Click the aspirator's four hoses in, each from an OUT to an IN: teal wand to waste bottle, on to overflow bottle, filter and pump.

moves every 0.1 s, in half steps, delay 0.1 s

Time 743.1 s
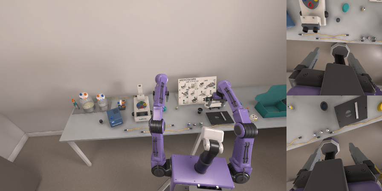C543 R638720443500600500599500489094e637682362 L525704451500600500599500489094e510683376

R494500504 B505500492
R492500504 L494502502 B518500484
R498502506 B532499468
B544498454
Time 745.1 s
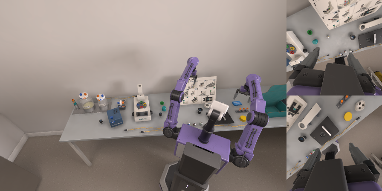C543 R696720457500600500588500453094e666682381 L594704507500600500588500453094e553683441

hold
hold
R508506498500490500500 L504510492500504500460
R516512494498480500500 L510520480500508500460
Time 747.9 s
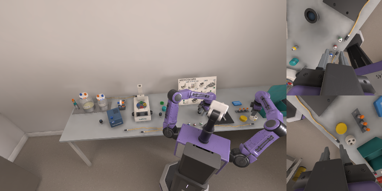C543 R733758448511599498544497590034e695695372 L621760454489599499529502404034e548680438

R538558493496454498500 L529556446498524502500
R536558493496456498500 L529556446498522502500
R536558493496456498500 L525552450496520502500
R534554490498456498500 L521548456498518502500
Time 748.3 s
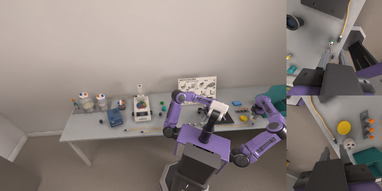C543 R740768447513599499518499598034e701700371 L626770445487599499515501401034e556682439

R530546492498464498500 L516536466498516502500
R522534494500472498500e522526490 L512526474498512500500
R512520498500484498500 L508514486
hold
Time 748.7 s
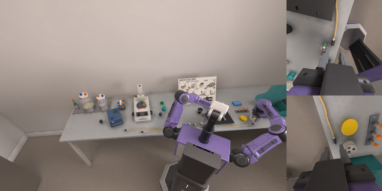C543 R745776445514599500497500600034e705705369 L629776439486599499506500400034e562684439

R500500500 L500502498500500500500
hold
hold
R502522500 L502520504500502500491
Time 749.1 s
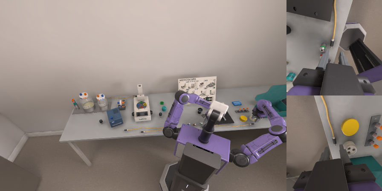C543 R745777445514599501495500600034e706707369 L629777439486599499506500400034e562684439

R504544502 L504544510
R504568502 L506568514500504500500e530526522
R506578504 L508576514e536530523
R504574502500502500500 L506574510e534528520
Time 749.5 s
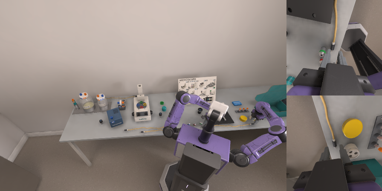C543 R746785446514599501495500600034e707709370 L630785440486599499504500400025e565686440

R502562500 L502562504500502500500e530524512
R500546500 L498546502e520518508
R498532500 L498532500e514512504
R498518500 L500518500e508506502
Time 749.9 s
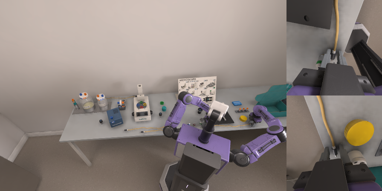C543 R746795446514599500496500600034e708713372 L631795441486599499503500400025e571691443

R498510500500500500466 L500512500500500500475e504504502
hold
hold
R502512504500500502500 L500512500500500502500
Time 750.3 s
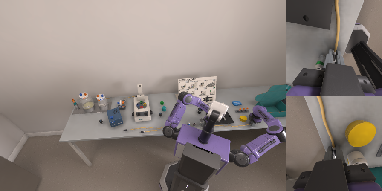C543 R746795445515599501496500600014e709713372 L631795441487599500503500400014e571691444

hold
hold
hold
R500482502 L502484500
R498448502 L502454500
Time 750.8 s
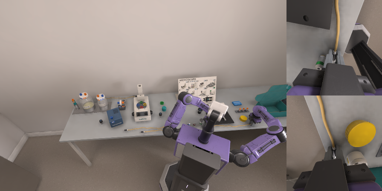C543 R746795445514599500496500600014e709713372 L631795441487599500503500400014e571691443

R494404504502502504500 L502414504500500500500
R486374502504504506500 L496386504500500496500
R478362506508508510500 L484376510502498492500e428460487
R470368514512512516500 L476376518502498488500
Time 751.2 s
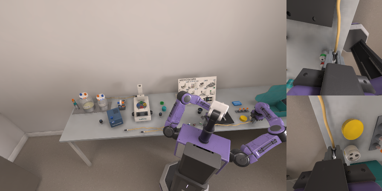C543 R745783446512599502497499600014e707708370 L631784442487599500503500400014e566687441

R448384529514516522500 L468380524502498486500
R421404543518518526500e484478498 L464380525502498484500e402474493
R397424555518520526500e484480502 L460382525502498484500e400492511
R385438560520520528500 L460382525502498484500e402508529
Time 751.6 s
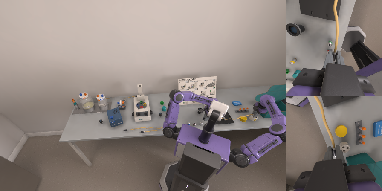C543 R737762450501600509506491599014e703702368 L626762445495600501505501400014e549681439

R379448564520520528500 L462382527502498484500e407520535
R379452564520520528500 L462382529502498484500e418522529
R379452564520520526500 L462382529504498484500e426524525
R379450564520520526500 L460380527504498482500e436526523
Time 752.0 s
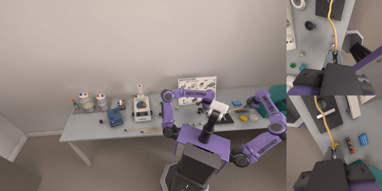C543 R717752461487597521521482596014e700699369 L620741450506600503506502400014e533683444

R379450564520520528500 L460380529504496482500e446524517
R379448564520520528500 L460382533502496482500e456522513
R381448564520520528500 L461386541502496482500e464520511
R381448564520520526500 L463390551504498480500e468516508
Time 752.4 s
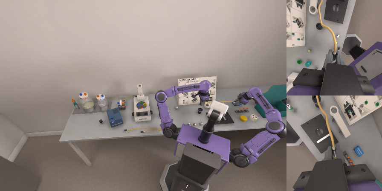C543 R695743472476591534536476590014e696695371 L612720455516599505508504400014e522687447

R381448564520520526500 L463398565504498476500
R381448564520520526500 L465404578504496474500
R381448566520520528500 L467414590504496474500
R381446566520518528500 L469424598506496474500
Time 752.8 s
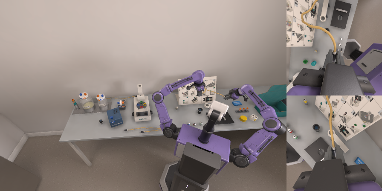C543 R675734483467582547551473582014e691692374 L606702465530595507510504401014e517689448

R383446566522520526500 L472438608506496472500
R383446564522520526500 L474448616506496470500
R383446564522520526500 L476456620504496470500e502528532
R383446564520520526500 L476462622506496472500
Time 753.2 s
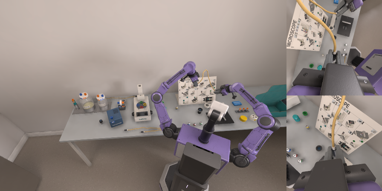C543 R654724495461570560564473572014e684689378 L601690483545589511513505401014e515692450

R387446564520520526500 L480466624506494472500
R391448562520520526500 L482468620506496472500
R407454553518516522500 L485472600504496476500
R427464541514512516500 L489478574504496482500
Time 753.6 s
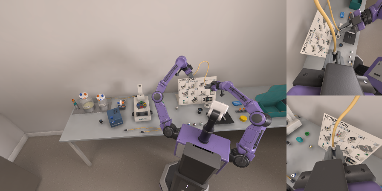C543 R634715506459556572576477561014e673687384 L597683505559580514516506401014e518696456

R458480523510508510500 L495486542
R482490510 L500494518
hold
hold
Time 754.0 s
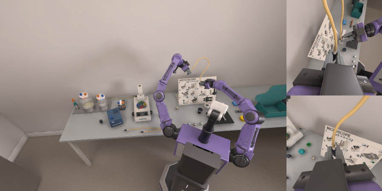C543 R624711511460548578581480555014e667686387 L595681515565575516518506402014e521697458

hold
L500500500
hold
hold
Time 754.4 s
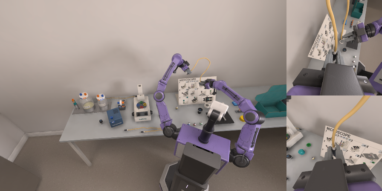C543 R624710511460548578581480555014e667686387 L595681515565575517518506402014e521697458

B500500495
B500500487
B500500477
R504500498 L504500498 B500500467
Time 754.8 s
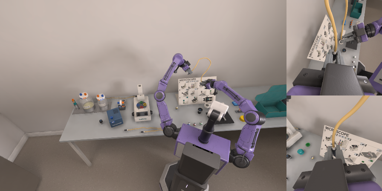C543 R627710510462548579583480553014e667686386 L599681514565574515516506401014e523697458

L506500498 B500500459
R504498498 B500500451
L504500498500502500500 B500500444
B500500436
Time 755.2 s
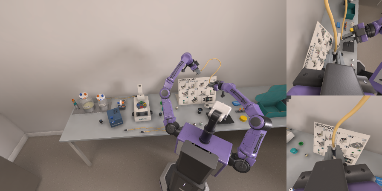C543 R647710504472548583589480542014e669686376 L619681511566575507503506400014e534697465

R502500498 B499500431
R504500498 B499500426
L500498498 B499500422
B499500419
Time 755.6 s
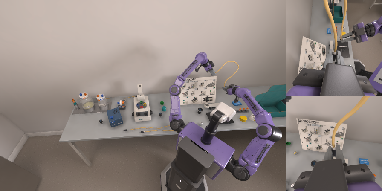C543 R676710488490548587595480522014e671686359 L650681501566574492481506402014e556697473

B499500418
B499500417
B499500417
B499500419
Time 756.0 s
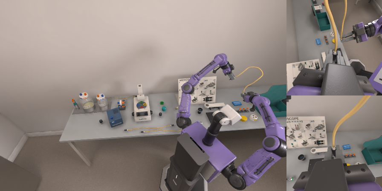C543 R704710462511548587598480498014e668686338 L682681481562575476458506409014e585697477

B499500422
B499500426
B499500430
B499500436
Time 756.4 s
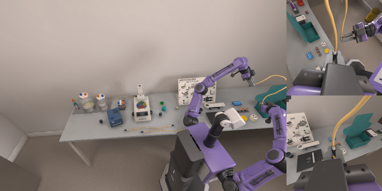C543 R723710432531548582595480476014e660686320 L706681456555575463439506421014e611697474

B499500443
B500499451
R498500502 B500499459
B499499468
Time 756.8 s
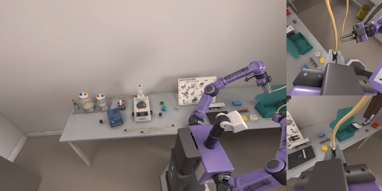C543 R733710409544548576590480461014e652686307 L720681435548575454427506432014e631697467

R498500504 L498500504 B499499477
B499499486
R498498504
B496499500
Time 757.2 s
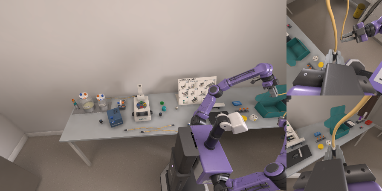C543 R735710400548548574587480456014e647686303 L724681427546575451423506437014e638697464

B490499500
L496498502 B483499499
L492496500500498498500 B477500495
B471500492
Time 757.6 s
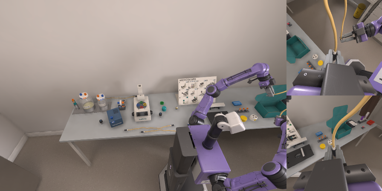C543 R730711403547548574588480457014e644686304 L718681430546575452424506435014e633697465

B464500491
B459501491
B454501490
B449501492
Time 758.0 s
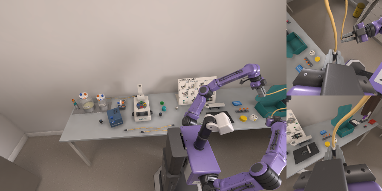C543 R714711402547548574588480457014e630686303 L703681428547574452424506435014e618697465

B444501493
B440502494
B437502494
B434502497
